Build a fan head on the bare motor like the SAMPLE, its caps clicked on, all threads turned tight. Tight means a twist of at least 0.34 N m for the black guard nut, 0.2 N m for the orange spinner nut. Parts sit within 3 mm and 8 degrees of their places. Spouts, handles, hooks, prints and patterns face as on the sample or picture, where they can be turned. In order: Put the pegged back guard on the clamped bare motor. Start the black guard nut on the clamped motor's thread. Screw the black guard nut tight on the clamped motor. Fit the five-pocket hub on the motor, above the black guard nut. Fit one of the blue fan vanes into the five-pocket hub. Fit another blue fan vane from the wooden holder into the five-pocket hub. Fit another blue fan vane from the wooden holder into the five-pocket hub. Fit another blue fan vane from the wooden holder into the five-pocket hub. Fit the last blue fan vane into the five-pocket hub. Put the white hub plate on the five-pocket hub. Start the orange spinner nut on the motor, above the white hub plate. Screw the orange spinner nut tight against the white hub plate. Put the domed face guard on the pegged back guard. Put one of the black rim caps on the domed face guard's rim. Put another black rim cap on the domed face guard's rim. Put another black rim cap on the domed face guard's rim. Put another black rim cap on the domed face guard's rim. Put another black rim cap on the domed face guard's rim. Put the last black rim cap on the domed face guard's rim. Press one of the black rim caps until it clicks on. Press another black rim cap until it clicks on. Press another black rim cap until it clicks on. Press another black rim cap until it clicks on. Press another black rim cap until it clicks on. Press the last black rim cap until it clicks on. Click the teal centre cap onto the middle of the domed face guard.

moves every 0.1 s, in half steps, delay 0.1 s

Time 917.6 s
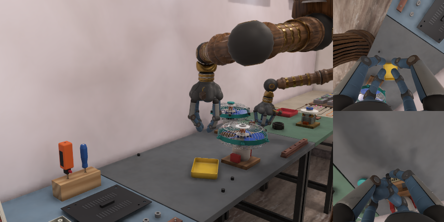C513 R644645731487599504403487520000t500521645i516500680m500477609r486499679e752551709 L535590550501600500416501446029t500525679i524500679m500476679r476500679e549507448

R445420442502438492500
R431442434502430492500
R425460431502428492500
R423472432500426493500e395460546
R425478431499426494500e388464538
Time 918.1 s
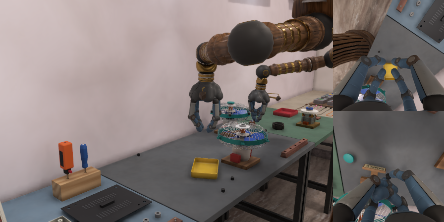C513 R628626716493600501407494464000t500521646i516500680m500476608r486499679e736537722 L535590550501600500416501446029t500525679i524500679m500476679r476500679e549507448

R426480432500426496500e386472527
R426480432500426496500e387474520
R426480432498426497500e384474512
R426480432496426498500e385476505
R426480432496428498500
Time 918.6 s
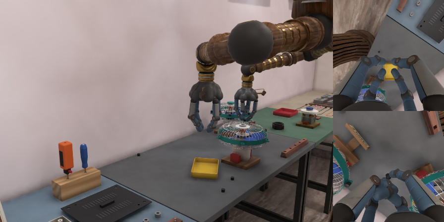C513 R605620696500600498459498409000t500521646i516500680m500476609r486499679e699526730 L535590550501600500416501446029t500525679i524500679m500476679r476500679e549507448

R426480432496428498500
R426480432494426497500
R426480432492426498500e392484478
R426482432493426500500e396482473
R428484436491428501500
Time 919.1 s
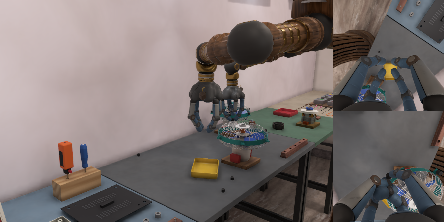C513 R584615677506600494527493404000t500521645i516500680m500477609r486499679e669522725 L535590550501600500416501446029t500525679i524500679m500476679r476500679e549507448

R433490437491432501500
R442498444491440501500
R461508461494456501500
R481514476497474502500e468506482
R496510489
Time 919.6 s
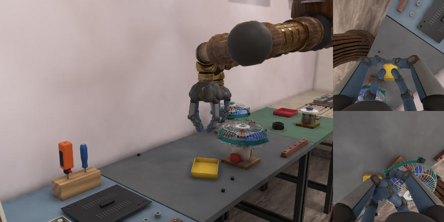C513 R568615663511599491572486432000t500521646i516500680m500476608r486499679e651523717 L535590550501600500416501446029t500525679i524500679m500476679r476500679e549507448

R502502499499498503500
hold
hold
hold
hold
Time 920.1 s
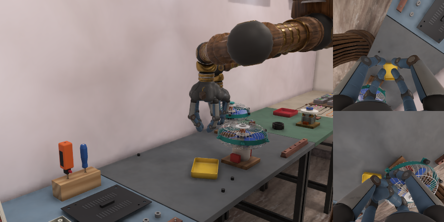C513 R568616662510599491574487434000t500521645i516500680m500477609r486499679e650523717 L535590550501600500416501446029t500525679i524500679m500476679r476500679e550507448

hold
R505498501
hold
hold
hold
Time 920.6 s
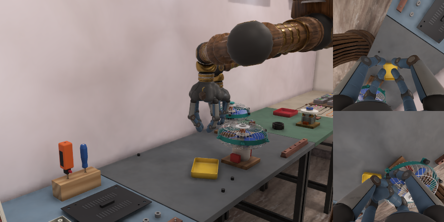C513 R568616662510599491574487434000t500521645i516500680m500477609r486499679e651523717 L535590550501600500416501446029t500525679i524500679m500476679r476500679e550507448

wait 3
R503508501
R504518500
R504520500
R503518501
R502516499
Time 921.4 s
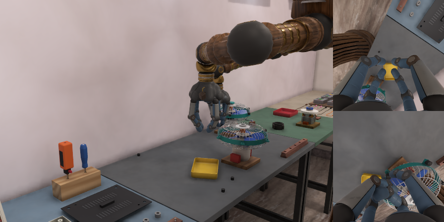C513 R568619662510599491574487434000t500521645i516500680m500477609r486499679e651525717 L535590550501600500416501446029t500525679i524500679m500476679r476500679e549507448

R502514499
hold
hold
R504500500
hold
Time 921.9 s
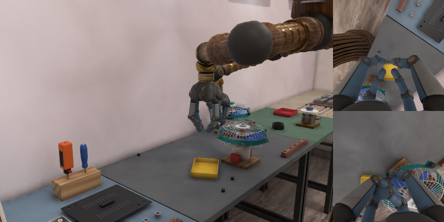C513 R568622662510599491574487434000t500521646i516501680m500476608r485499679e651527716 L535590550501600500416501446029t500525679i524500679m500476679r476500679e550507448

Rt500510487i508500501r492500501
R503500501t500510487
Rt500510486r492500501
Ri507500500r492500500
Ri503500499r496501500
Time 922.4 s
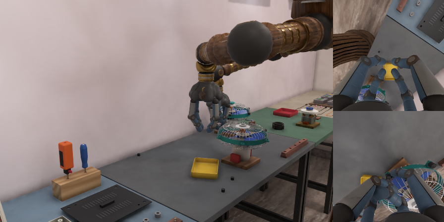C513 R568622662510599491574487434000t500521645i523501681m500477609r478499679e651527716 L535590550501600500416501446029t500525679i524500679m500476679r476500679e549507448

Ri501500499m500498504r498501500
Rr500501500
Rt500510486
Rt500510487
Rt500510487i500499499
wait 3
Lm500508500
Rt500510486 Lm500516491
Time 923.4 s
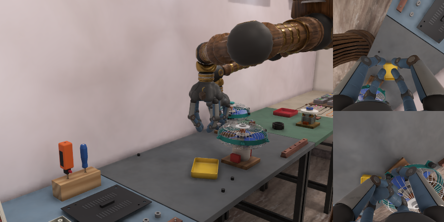C513 R568622662510599491574487434000t500521646i525500679m500477608r475500679e651527716 L535590550501600500416501446028t500525679i524500679m500477679r476500679e550507448

Rt500510486 Lm500517491
Lm500516490
Lm500515489
Rt500510487 Lm500514489
Lm500514488
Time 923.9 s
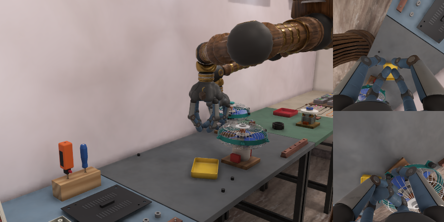C513 R568622662510599491574487434000t500521647i525500679m500476608r475500679e651527716 L535590550501600500416501446002t500525679i524500679m500503663r476500679e550507448

Lm500513487
Lm500512487
Lm500511486
Rt500510485 Lm500510486
Lm500509486
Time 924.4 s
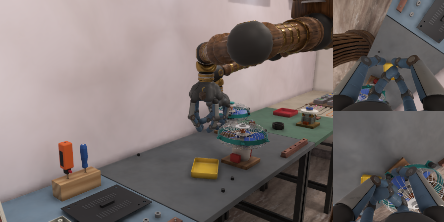C513 R568622662510599491574487434000t500521646i525500679m500477608r475500679e651527716 L535590550501600500416501446000t500525678i524500679m500521643r476500679e550507448

Lm500506488
Rt500510486m500498504 Lm500503491
Rt500510487 Lm500501493
Lm500501493
L505498501m500500493
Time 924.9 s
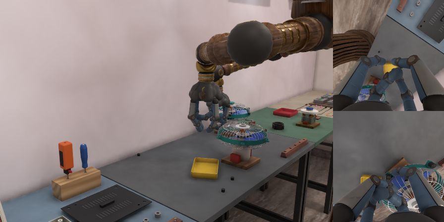C513 R568622662510599491574487434000t500521648i525500679m500476607r475500679e651527716 L535590550501600500416501446000t500525678i524500679m500527627r476500679e550507448

Lm500500494
L503498501m500500494
Rt500510486 Lm500499494
R504490502t500510485 L508504502m500499494
R506476506t500510486 L516514504m500499494
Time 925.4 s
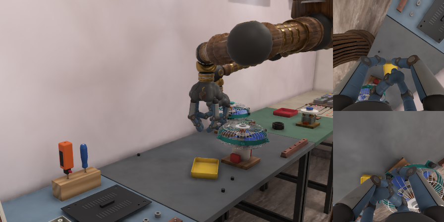C513 R568622662510599491574487434000t500521646i525500679m500477608r475500679e651527716 L535590550501600500416501446000t500525678i524500679m500527618r476500679e549507448

R518460522500504500500e516472516 L527532510500498500500
R535446544503508501500t500510487 L542556517
R556444564503510501500 L554574521500498500500
R573452578503512501500e585468543 L557586522501496502500
R583466586503514501500e596468541 L556594520
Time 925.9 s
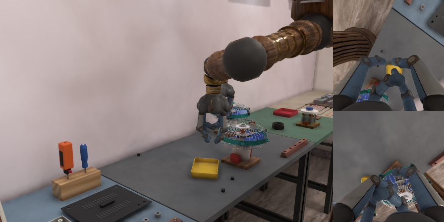C513 R577610673509599493570489430000t500521648i525500679m500476607r475500679e660519722 L544605554501600500417501445000t500525679i525500679m500526613r476500679e548517451

R586474587503516501500e602476535 L551600519500498500500
R586478584503516501500t500510486e602480528 L541604515500498500500
R586478587503514501500t500510485e604476523 L533608513
R586480587503514501500t500510486 L526604508498498501500
R586480587504516500500 L519594505
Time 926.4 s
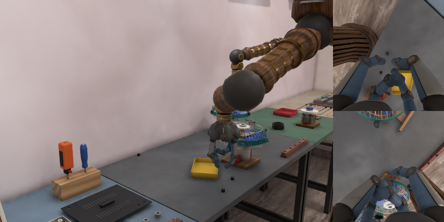C513 R600603697505600494560492420000t500521646i525500679m500476608r475500679e690512732 L556634559501600500418501443000t500525679i525500679m500526613r476500679e549538456

R586480587504516500500t500510487e600478504 L511576503
R587480586503514501500e601476499 L505552501501500502500
R587480586503514501500e598480493 L503528498
R587480586503516501500e591482489
R585480585503516501500e584480485 L502500499
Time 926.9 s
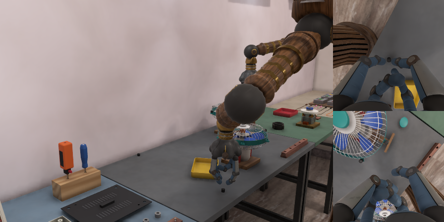C513 R625597723503600497546496411000t500521646i525500679m500477608r475500679e725505731 L558649559501600500418500443000t500525679i525500679m500526613r476500679e551548460

R585480585504516502500t500510486e584482481
R585480585504514502500t500510485e580480478
R585478585504514502500t500510486
R583480581503514501500
R577482576503514501500t500510487e552488479
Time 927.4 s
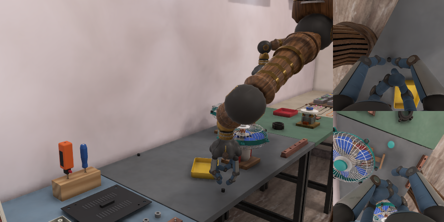C513 R648592746500600499533499406000t500521647i525500679m500476608r475500679e748501725 L558649559501600500418500443000t500525678i525500679m500526613r476500679e551548460

R562486561503512501500e539490484
R542488540503508501500e523492489
R524494521503504501500
R509496507
Rt500510486
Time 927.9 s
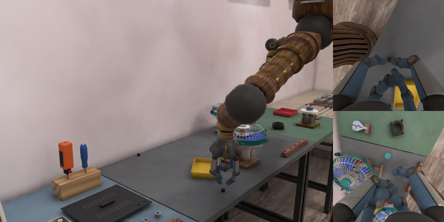C513 R658590757499600500527500404000t500521646i525500679m500477608r475500679e755499721 L558649559500600500418500443000t500525678i525500679m500526613r476500679e551548460

Rt500510485
Rt500510486
hold
Rt500510487
R500498496 L498500497
R499498494
hold
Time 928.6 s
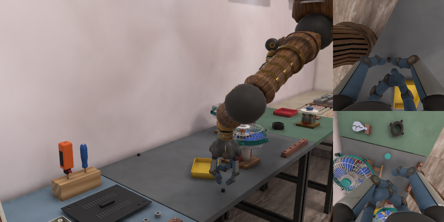C513 R658590757499600500527501404000t500521648i525500679m500476607r475500679e755499721 L557649559500600500418500443000t500525679i525500679m500526613r476500679e551548460

hold
Rt500510486
Rt500510485 Lt500491501
Rt500510486 Lt500481493
Lt500472481
Rt500510487 Lt500471476
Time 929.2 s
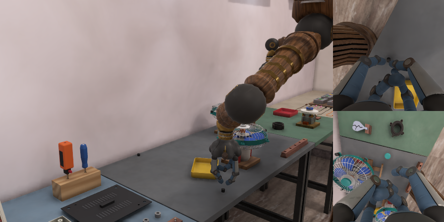C513 R658590756499600500527501404000t500521646i525500679m500476607r475500679e755499721 L557649559501600500418500443000t500510675i525500679m500526613r476500679e551548460

Lt500477479
Lt500482484
Lt500484485
Lt500483478
Rt500510486 Lt500487483
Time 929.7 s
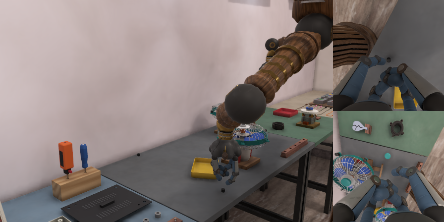C513 R658590756499600500527501404000t500521646i525500679m500477608r475500679e755499721 L557649559501600500418500443000t500482651i525500679m500523614r476500679e551548460

Rt500510485 Lt500489485
Rt500510486 Lt500489485
hold
Rt500510487 Lt500489485
L502502499t500489484
L501510497
L501522497t500489485
L500534500
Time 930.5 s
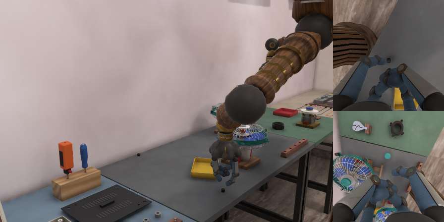C513 R658590756499600500527501404000t500521647i525500679m500476607r475500679e755499721 L557651559501600500418500443000t500481648i525500679m500523612r476500679e551548460

Rt500510486 L500540500
Rt500510485 L501534497
Rt500510486 L501522497
hold
Rt500510487 L501502497t500489484
